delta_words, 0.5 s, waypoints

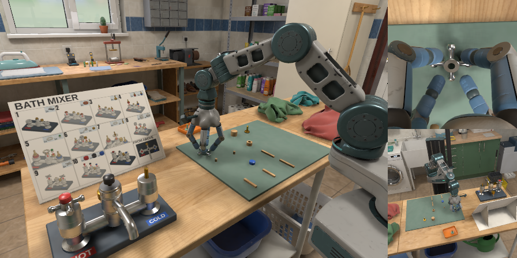R 49 434 802, -1 100 0, 17 0 98, 42, tips 0 -31 156, 30 0 157, 0 30 157, -29 0 157. Base. Camera 478, 1 41 91, 100 -2 0

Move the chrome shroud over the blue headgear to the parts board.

R left 28 up 91 near 55 ccw 1 open 22t500490501i512500500m500512500r487500500
